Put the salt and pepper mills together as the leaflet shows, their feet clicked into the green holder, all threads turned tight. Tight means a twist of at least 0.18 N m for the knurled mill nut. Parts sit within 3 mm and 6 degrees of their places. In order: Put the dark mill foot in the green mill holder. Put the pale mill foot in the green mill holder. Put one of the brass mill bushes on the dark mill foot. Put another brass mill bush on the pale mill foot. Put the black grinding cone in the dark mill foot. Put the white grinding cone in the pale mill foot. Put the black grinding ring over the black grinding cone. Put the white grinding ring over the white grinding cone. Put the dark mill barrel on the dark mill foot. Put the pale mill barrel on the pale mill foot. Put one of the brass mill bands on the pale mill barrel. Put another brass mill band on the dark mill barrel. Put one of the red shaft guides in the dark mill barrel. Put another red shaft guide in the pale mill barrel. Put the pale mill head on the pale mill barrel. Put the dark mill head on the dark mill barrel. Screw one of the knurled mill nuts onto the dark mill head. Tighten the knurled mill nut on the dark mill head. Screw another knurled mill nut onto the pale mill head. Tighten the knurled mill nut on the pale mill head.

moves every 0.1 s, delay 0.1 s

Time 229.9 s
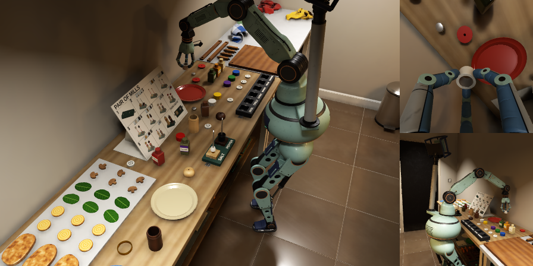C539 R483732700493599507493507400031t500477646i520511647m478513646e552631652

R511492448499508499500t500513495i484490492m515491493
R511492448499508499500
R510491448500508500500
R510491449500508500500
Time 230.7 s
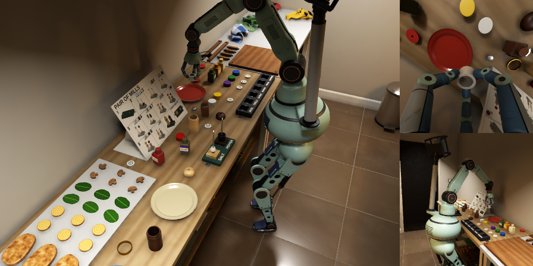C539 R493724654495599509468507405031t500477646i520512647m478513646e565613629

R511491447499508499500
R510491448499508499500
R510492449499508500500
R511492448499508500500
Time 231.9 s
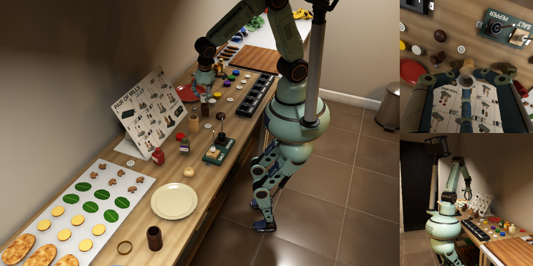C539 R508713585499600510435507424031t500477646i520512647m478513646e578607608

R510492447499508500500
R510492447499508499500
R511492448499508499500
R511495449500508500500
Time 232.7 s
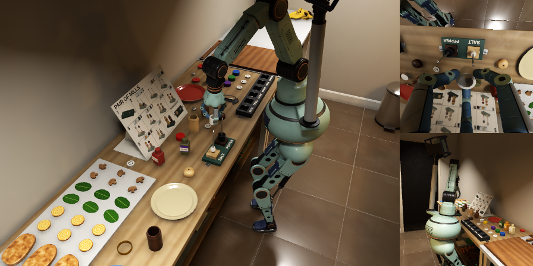C539 R517718544501599510419507442031t500477646i520512647m478513646e571614590

R500553497
R500553500
R500542501
R500529501
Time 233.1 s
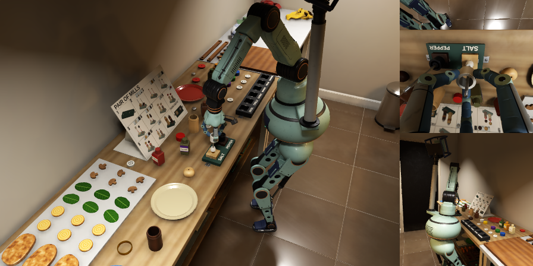C539 R517740543502600510418507443031t500477646i520512647m478513646e564622583

R500515501
Rt500511495i487490493m513493494
Rt500509496i489491494m511494495
Rt500509497m511494496
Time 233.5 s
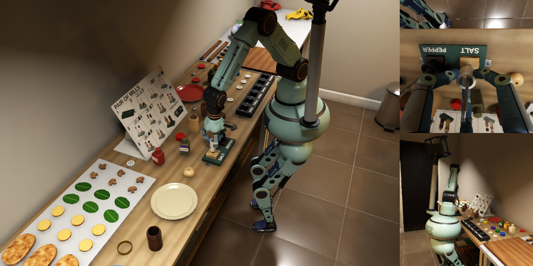C539 R517744544501600509418506443032t500476646i520511647m478513646e562623582

Ri489492495
Rm510494496
R500500500
R499501499
R497503498500500499500
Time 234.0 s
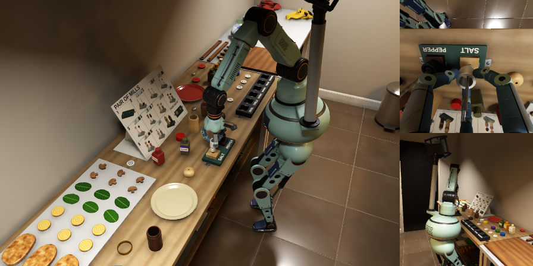C539 R517744544501600509418506443032t500476647i520511647m478513646e562623582

R497506499
R499509500
R500509500
R500508500
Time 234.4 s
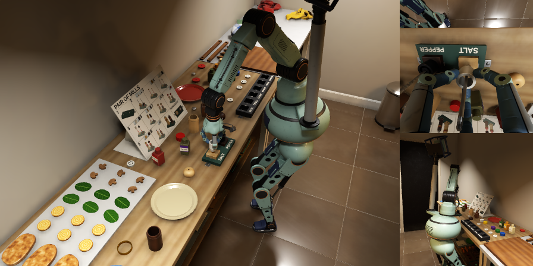C539 R516747543502600509418507443032t500476647i520511647m478513646e560625581

R500506500
R500504500
hold
hold
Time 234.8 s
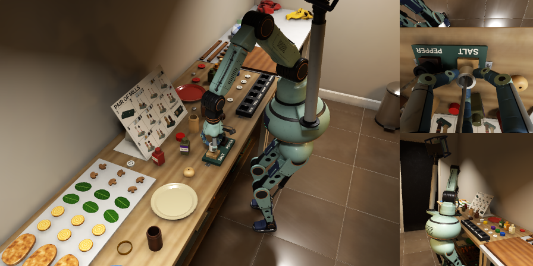C539 R516749543502600509418507443032t500476647i520511647m478513646e559626580

hold
Rt500505498i494497497m505497498
R500498500t500501500i499500500m501500500
R500497500t500498500i502501500m498501500
R500495500t500496500i504502500m497502500
R500487500498500501500t500489500i510505500m491505500
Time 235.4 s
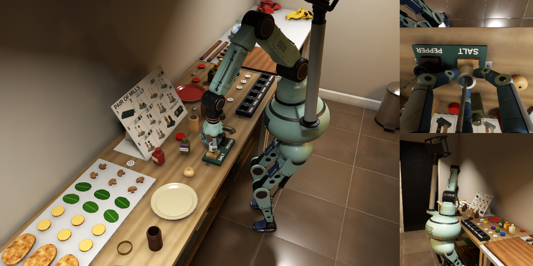C539 R516749543502600509418507443036t500474647i522512647m477514646e560626581

R500476500495500501500t500480499i518511499m482510500
R500466501494500501500m486508500
R499459500495499501500t500490500i510506500m491505500
R496456497497499500500t500497500
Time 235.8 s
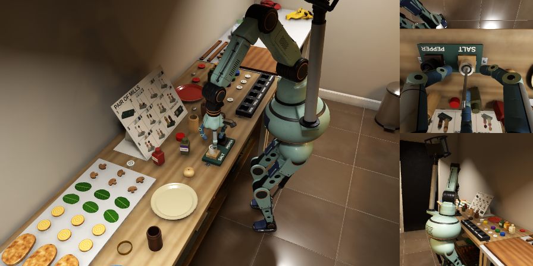C539 R516737543500600502418502443071t500456646i537521646m462522646e566618588

R491459492498499500500
R482470483
R474482475
R471499472501499500500
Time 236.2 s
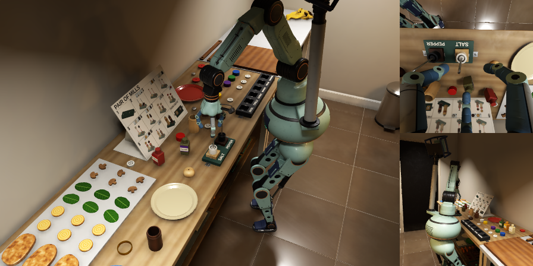C539 R511721538500600500419500442074t500455647i539522647m461522647e566618587

R472512473
R481519482
R491519491499499500500
R498512498
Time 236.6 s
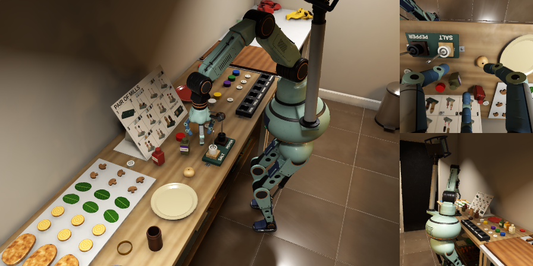C539 R501726528501600501419501441074t500455647i539522647m461522647e559627579

R500504500
hold
hold
B500501500
B500503500
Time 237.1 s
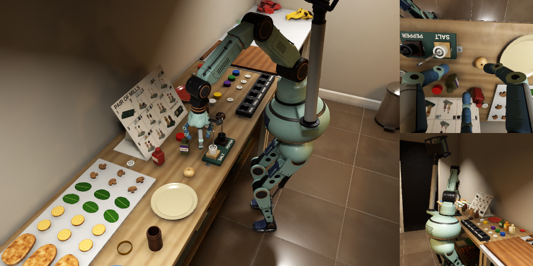C539 R500728528501600500420500441074t500455647i539522647m461522647e558628579

B501505499
B501508498
B501511498
B501514497
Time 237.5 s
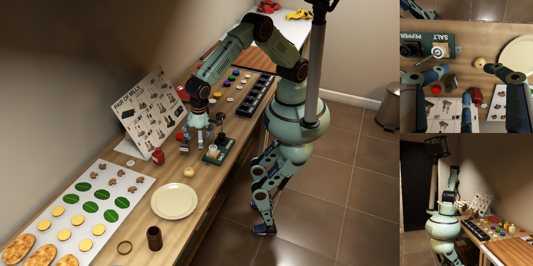C539 R500728526500600500419500441074t500455647i539522647m461522647e558627576

B502516497
B502519497
B502521496
B503523495
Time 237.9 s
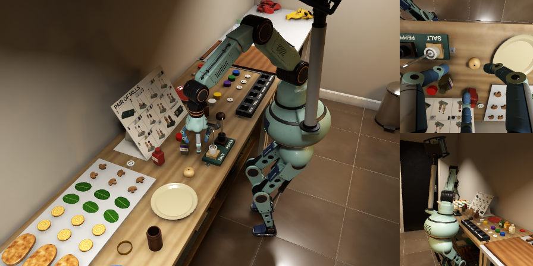C539 R498728519500600500419500442074t500455647i539522647m461522647e556627569

B503526495
B503528495
B503529494
B504531494
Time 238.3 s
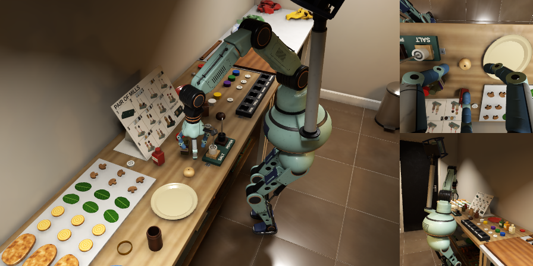C539 R494728509500600500418500443074t500455647i539522647m461522647e553627558

B504533494
B504534494
B504536493
B504537493
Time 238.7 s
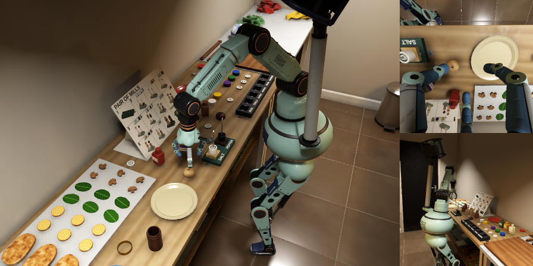C539 R489728497500600500417500444074t500455647i539522647m461522647e549627544

B504538492
B504538492
B504539493
B504539493
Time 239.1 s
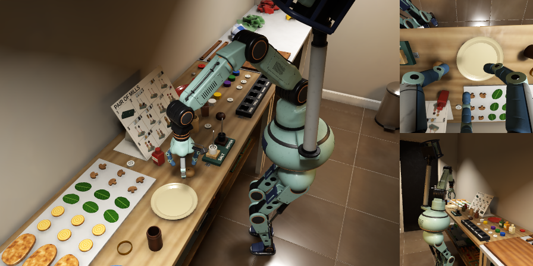C539 R484728483500600500416500446074t500455647i539522647m461522647e545627528

B504539492
B505539492
B505539493
B504538493
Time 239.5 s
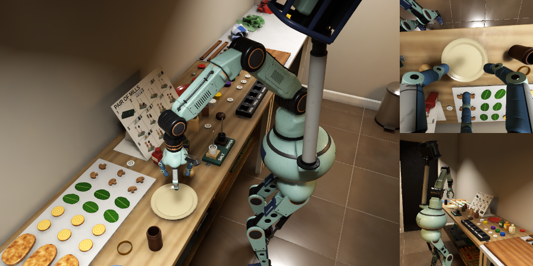C539 R478728469500600500414500448074t500455647i539522647m461522647e540627513

B504538493
B504536493
B504535493
B504534493
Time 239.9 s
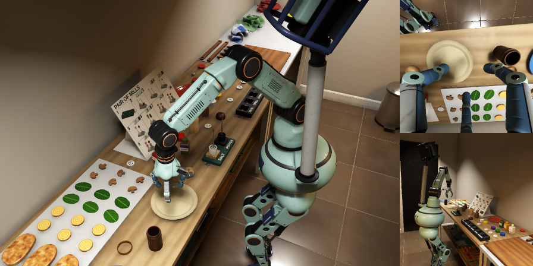C539 R472728455500600500413500450074t500455647i539522647m461522647e535627498

B504534494
B503532494
B503529494
B503528495
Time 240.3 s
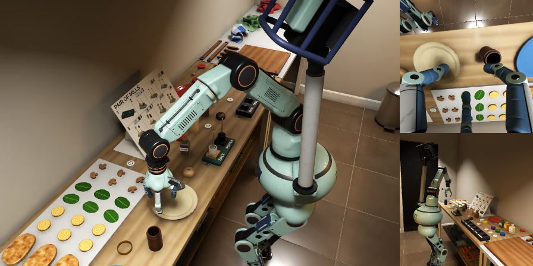C539 R466728443501600500412500452074t500455647i539522647m461522647e530628485

B503526495
B503523495
B502521496
B502518497
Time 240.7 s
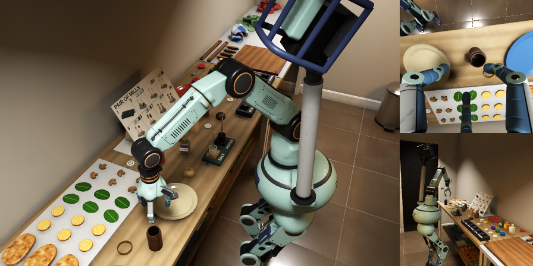C539 R462728434501600500412500453074t500455647i539522647m461522647e527627476

B502516497
B501514497
B501511498
B501508499
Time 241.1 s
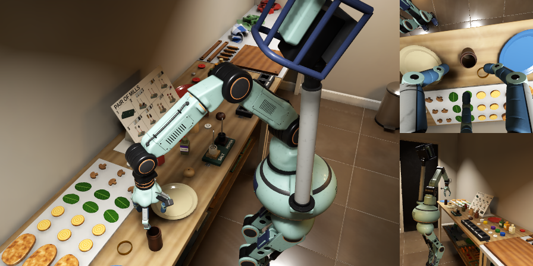C539 R459728429501600500411500454074t500455647i539522647m461522647e524627471

B501505499
hold
hold
hold
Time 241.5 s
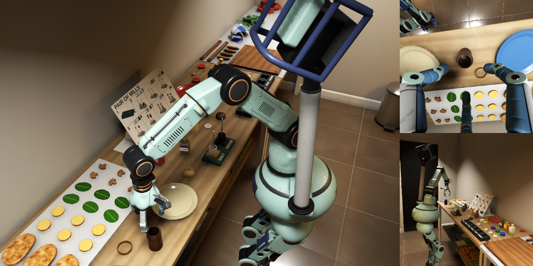C539 R458728428501600500411500454074t500455647i539522647m461522647e524628469

R502512501500499500500
R503524501500498500500
R503528500500497501500
R503525501500497501500
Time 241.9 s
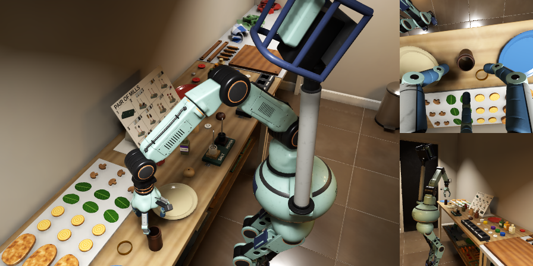C539 R459735428500600500412500452074t500455647i539522647m461522647e522630468

R502515501
hold
hold
hold
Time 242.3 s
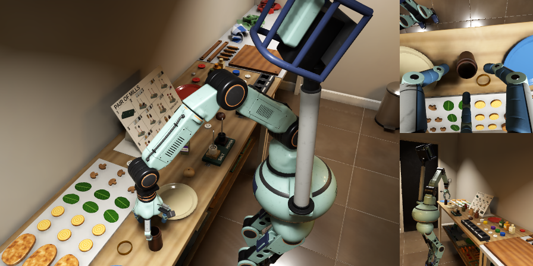C539 R460740428500600500413500451074t500455647i539522647m461522647e521631468

R503510498t500505500i495498500m504498500
R505520497
R503525498t500505500i495497500m504497500
R501525499t500505500i495497500m504497500
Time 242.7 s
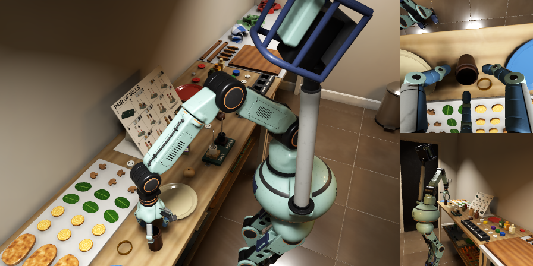C539 R461747428500600500413500451066t500459647i535521647m464521647e519634466

R500521500t500505500i495497500m504497500
R500514500t500505500i495497500m504498500
R500508500500500500500t500505500i495497500m505498500
Rt500505500i495497500m505498500
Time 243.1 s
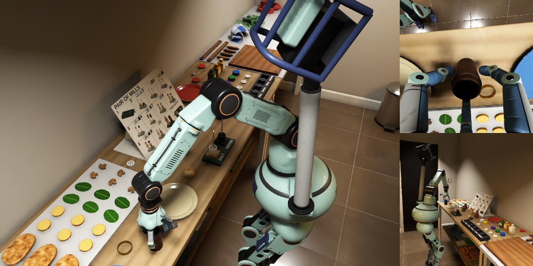C539 R461754427500600500413500451054t500465647i530517647m469518647e517637465

Rt500505500i495497500m504498500
Rt500505500i495497499m504497500
Rt500502499m503498499
Rt500508497i489493495m511494496
Rt500514495i482489492m518490493
